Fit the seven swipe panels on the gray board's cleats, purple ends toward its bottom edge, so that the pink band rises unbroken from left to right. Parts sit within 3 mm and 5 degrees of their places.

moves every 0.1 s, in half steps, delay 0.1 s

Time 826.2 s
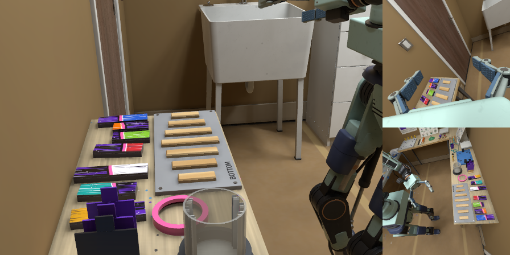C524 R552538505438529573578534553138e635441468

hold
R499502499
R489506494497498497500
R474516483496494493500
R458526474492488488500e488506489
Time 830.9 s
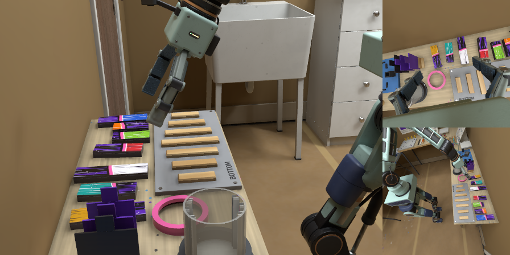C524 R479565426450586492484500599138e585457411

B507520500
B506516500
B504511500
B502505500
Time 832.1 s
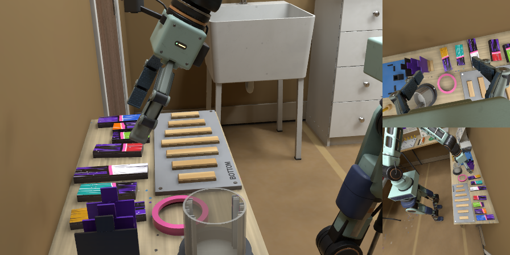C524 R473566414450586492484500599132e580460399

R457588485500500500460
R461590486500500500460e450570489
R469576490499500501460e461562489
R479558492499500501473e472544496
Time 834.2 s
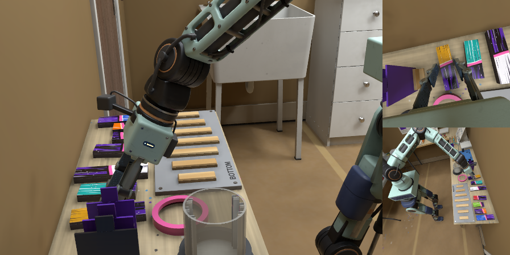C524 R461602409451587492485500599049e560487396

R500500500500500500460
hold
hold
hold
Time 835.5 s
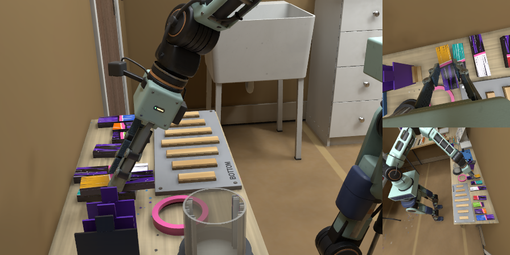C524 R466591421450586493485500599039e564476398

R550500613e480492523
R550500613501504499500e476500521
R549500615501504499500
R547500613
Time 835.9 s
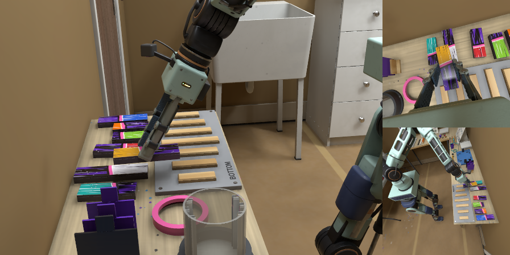C524 R477590446450586493488500599039e560474403

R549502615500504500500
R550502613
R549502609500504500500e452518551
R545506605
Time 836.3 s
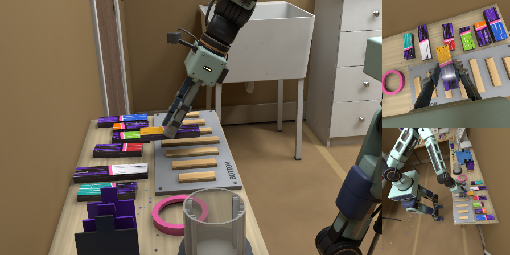C524 R487590471450586495490500599039e550475413

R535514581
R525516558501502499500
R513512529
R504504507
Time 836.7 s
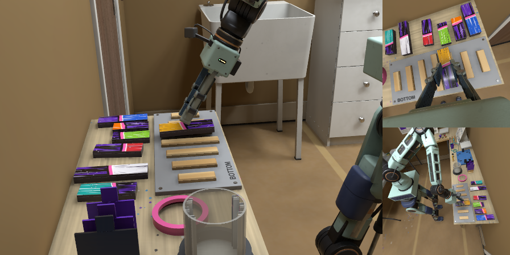C524 R495593490450586495491500600013e541480424

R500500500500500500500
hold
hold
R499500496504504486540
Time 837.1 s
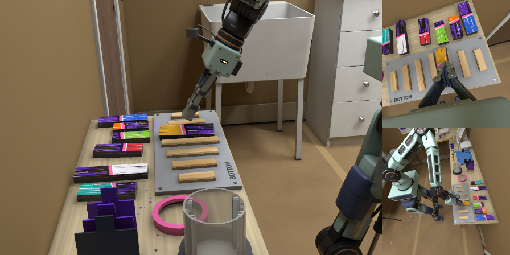C524 R495593491450586496492500600000e540480425

R499500490507506472540
R496496487509508465540
R495496488509510462540e516502470
R494494490512510462534e509522468
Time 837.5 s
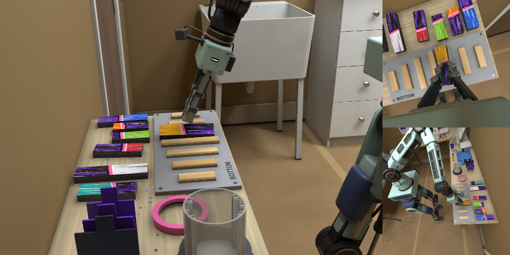C524 R495593489465594501495497600015e544477421

R495496491512510462500e502538469
R496496490512510465500e496548474
R499496493510510469500
R500498494507506481500
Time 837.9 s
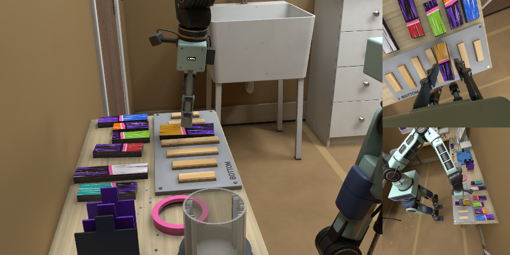C524 R494592487492599511500489599049e544484415

R501500499
hold
hold
R500520500499498501500
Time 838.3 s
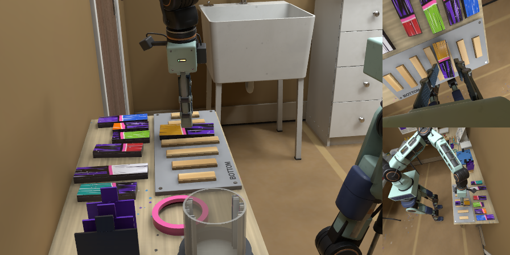C524 R494592486501599514502486599049e544488414

R499536499
R499536499500498500500
R499526499
R500514500
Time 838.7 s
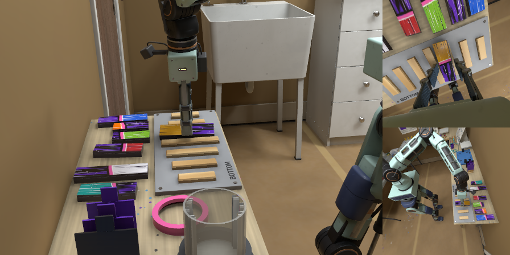C524 R493597486500599514501486599049e542491414

hold
hold
R500502500500500500460
R500502500500500500460
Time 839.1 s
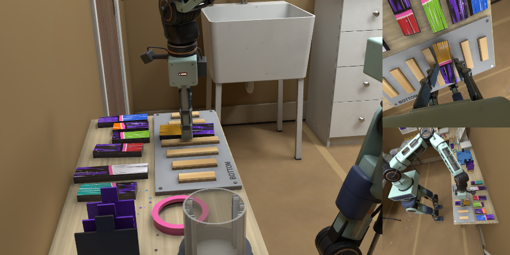C524 R493599486500599514500486599049e542492415

R500500500500500500460
R500500500500500500460
R500500500500500500490
R500500500500500500490
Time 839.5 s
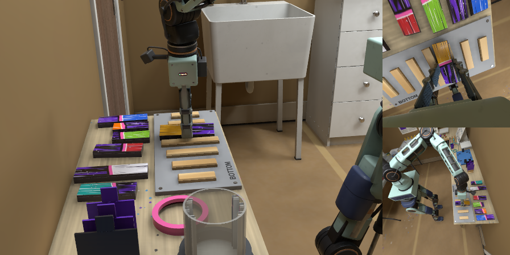C524 R493599486500599513500487599039e542492415

R500500500500500500490
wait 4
R500488500
R501476501
R501476507492498500500
R501482513482494498500
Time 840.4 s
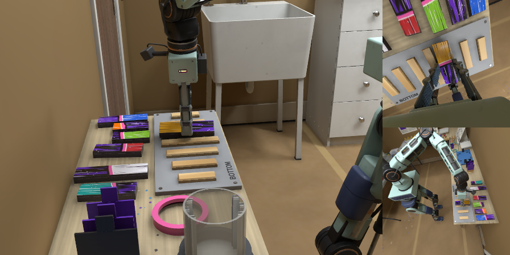C524 R494597486500599514500486599039e542490414

R500490518476492497500
R500494518475492499500
R502494517476492500500e475492562
R502494514479494500500e480494556
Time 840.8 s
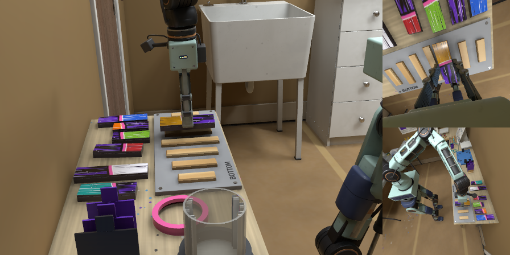C524 R494594490501600498495502600039e537485427

R501496510487496501500
hold
hold
R500500500501500499500
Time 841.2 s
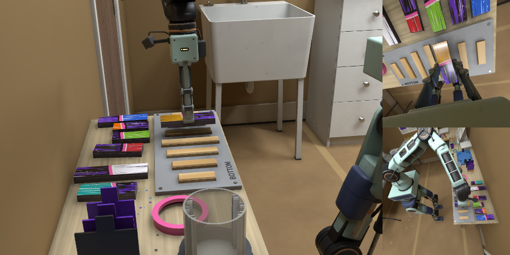C524 R494593492501599487491513599039e535484435

hold
hold
R500510500
R499520499
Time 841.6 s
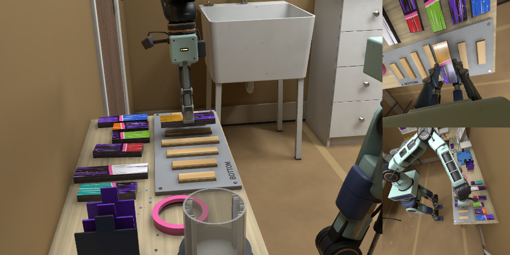C524 R494593492502599488491512599039e535484435

R497524500
R499518501
R501516501
R500516500
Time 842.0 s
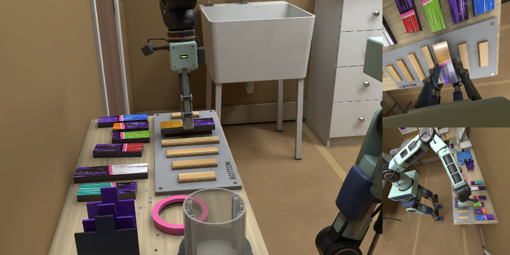C524 R494597492502599488492512599039e533487435

R500516500
R500514500
R500508500
hold
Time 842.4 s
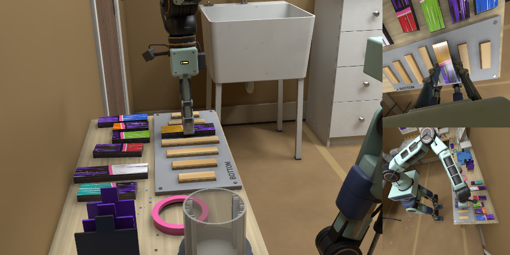C524 R494600492502599488491512599039e533488436

hold
R500506500500500500515
hold
hold
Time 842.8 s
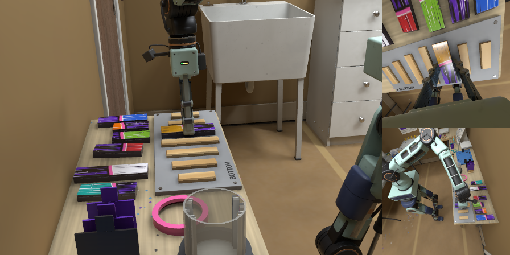C524 R494601492502599488491512599045e533488436

hold
hold
hold
R500486500
R499470499
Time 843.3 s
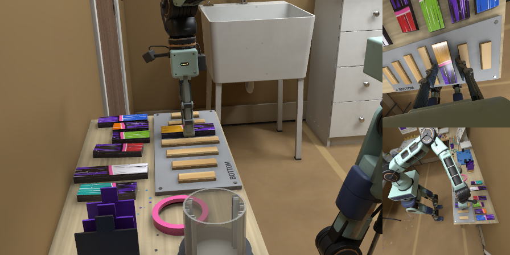C524 R494601492502599488491512599054e533488436

R495456497
R486450494503500506500e514474485
R454458479503504519500e522472470
R423472462507508532500
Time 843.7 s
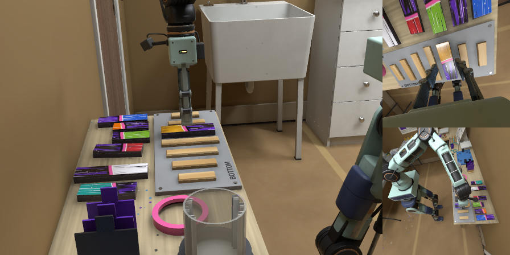C524 R492593491500599489491511599054e535483434

R402486451509510537500
R395494449509510543500
R397500450509510543500e520504456
R405504454508510542500
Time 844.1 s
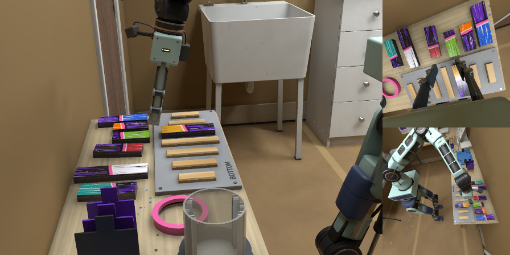C524 R473588481473596494496505600054e540479426

R424514460507508532500
R449518476503506521500
R474512489
R492504497
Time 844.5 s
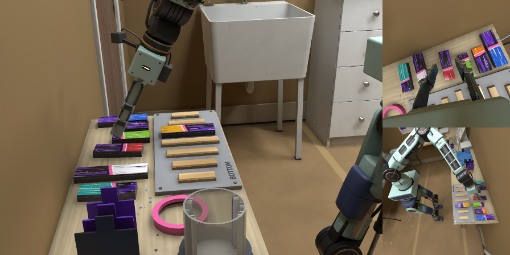C524 R457591473452587501502500600054e542483419

hold
hold
R500516500
R499532499
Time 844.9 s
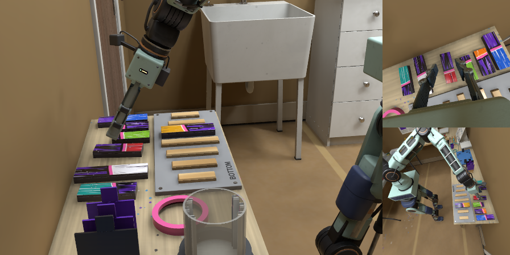C524 R455591472450587501502501600054e542483419

R500542500
R500540500501500501500
R500532500
R500524500
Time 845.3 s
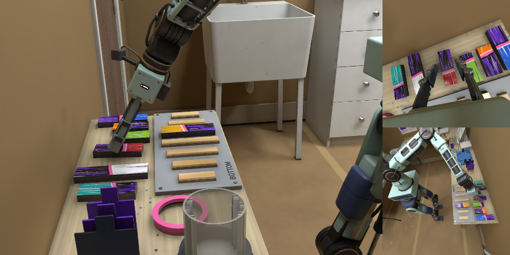C524 R455600472450587501502500600054e540488420

R501514501
Re499510496
hold
hold
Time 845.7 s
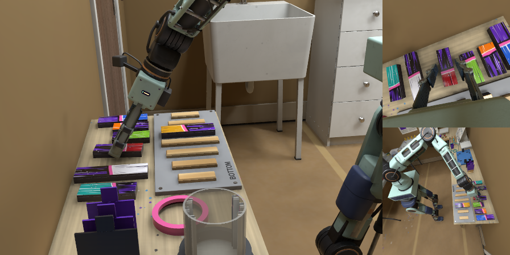C524 R456602472450587501502500600054e539491419

R500500500500500500460
R500500500500500500460
R500500500500500500460
R500500500500500500460
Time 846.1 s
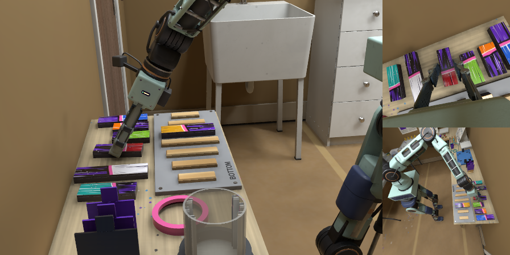C524 R456602472450587501502500600039e539491419

R500500500500500500490
R500500500500500500490
R500500500500500500490
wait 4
R500486500
R500470500
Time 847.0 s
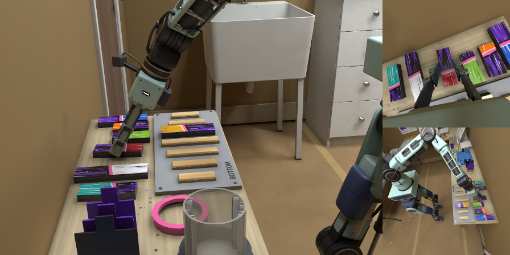C524 R456602472450587501502500600039e539491419

R506458500496506498500
R516458499491516492500
R531460499482536486500e517458501
R545460500474556480500e520460498
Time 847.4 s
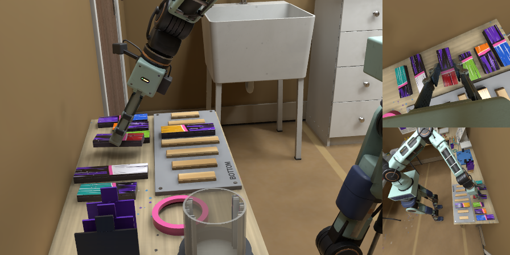C524 R457595472452588501507503600039e541484420

R551464503473566476500e517472495
R551466506473570473500e510486494
R548470511477572475500
R546472515480574475500
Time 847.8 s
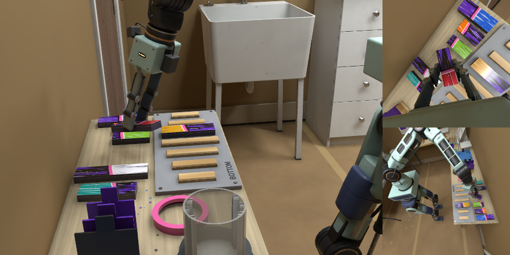C524 R467586473467595501552517583039e545478418

R544476520485574474500
R541480525489576475500
R538482530493578474500
R532484533494576476500
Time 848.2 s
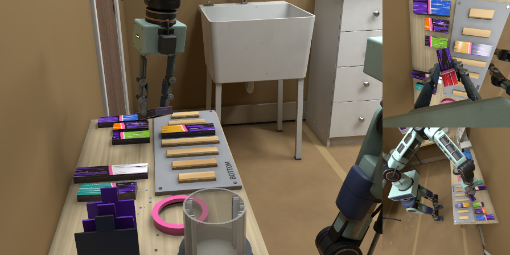C524 R477581477487599502591511540039e544479418

R529490538500576476500e472540520
R524494542504576478500e469546525
R522498545508576476500
R521500548511576477500
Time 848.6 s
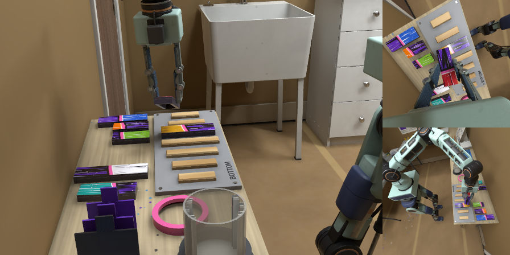C524 R484578485507600503598494484039e539487423

R519506548514574477500
R517512546518574478500
R517520546521574479500
R517528543524572479500
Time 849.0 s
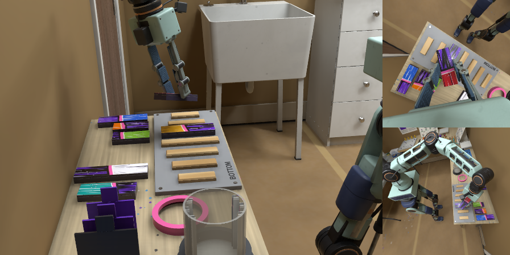C524 R488580496527596504571483432039e531498433

R514540536527568479500
R510548526528562480500
R508546515526550485500
R504538507520536490500
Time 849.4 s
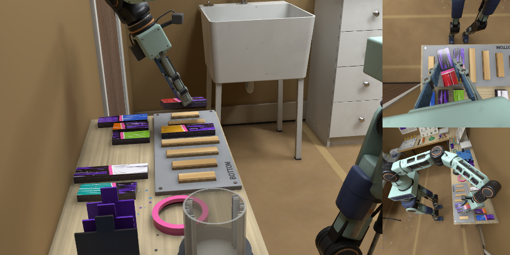C524 R491588504544589504526492404039e526511446

R501522501512520495500
hold
hold
hold
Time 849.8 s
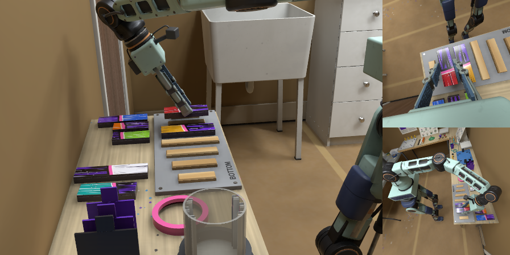C524 R491593505550587505508501400039e526517450

R499508499
R499518499
R500522500
R500518500
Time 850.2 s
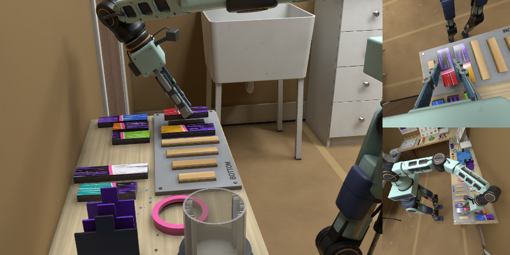C524 R491595504550587505509500400039e526518450

R500516500
R500516500
R500516500
R499514501
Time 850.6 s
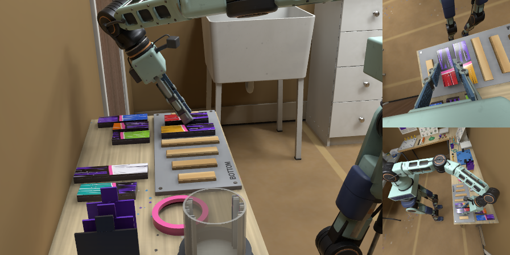C524 R491599504550587505509500400039e526520451

hold
R500504500500502500500
hold
hold
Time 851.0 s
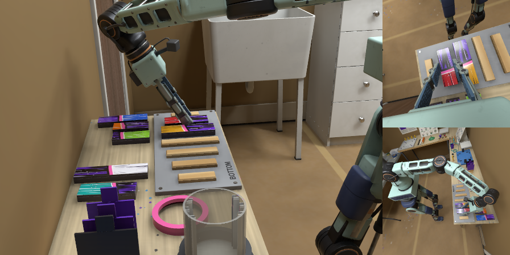C524 R491600505550587504508500400039e526521452

R500502500500500500510
R500502500500500500504
R500502500
hold
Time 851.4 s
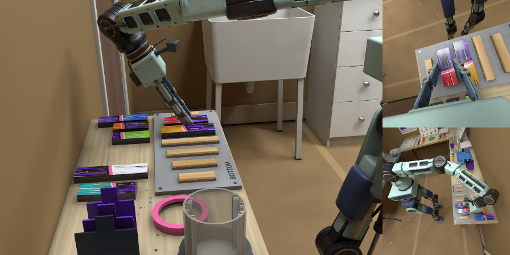C524 R491601505550587504508500400044e526521452

hold
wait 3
R500484500
R500468500
R497458500496492504500
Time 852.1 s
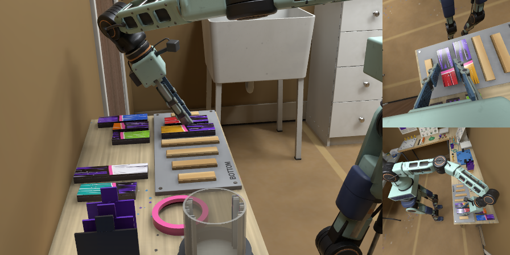C524 R491600505550587504508500400043e526520452

R490456501490482506500
R477464504478462512500
R463478509471442518500
R456488510469432522500
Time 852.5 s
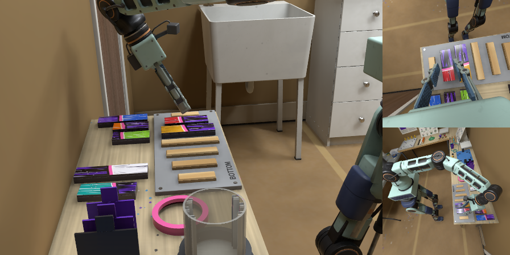C524 R489591505545589504524492403043e526513450

R454492509470428524500
R456494510473426524500e501470501
R457496509476424524500e501474501
R458498510482424524500
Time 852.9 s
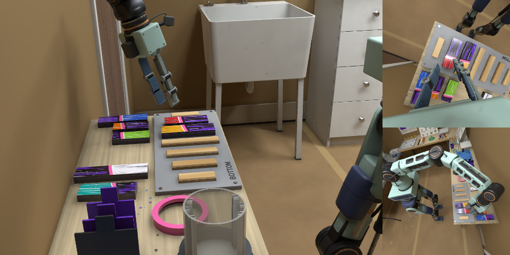C524 R479589507527596502572481433043e526506450

R460498509484424525500
R461500508489422526500
R461502508491422526500
R460500509496422525500
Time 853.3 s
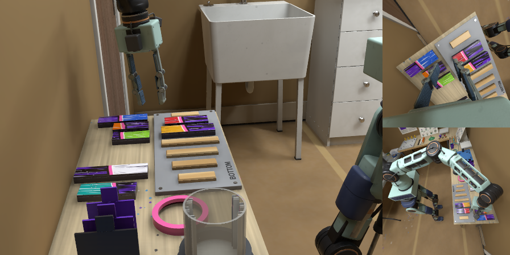C524 R470588509508600500599493486043e527499450

R460500509500422527500
R460500509506422527500
R460500506508422527500
R458502508511422528500e502484509
